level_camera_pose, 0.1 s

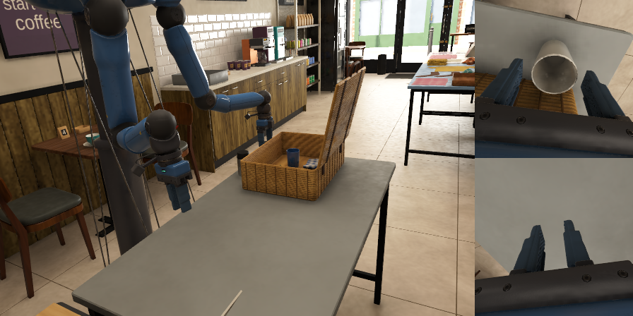R -182 441 867, 12 99 -8, -70 14 70, 29. L 101 566 1754, 0 100 0, 50 0 87, 81. Base. Camera 1451, -3 34 94, 100 7 0
R454610467512599492430514570029 L525642689500600500550500587081 B500500500

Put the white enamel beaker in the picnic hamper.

L525646689500600500550500587081
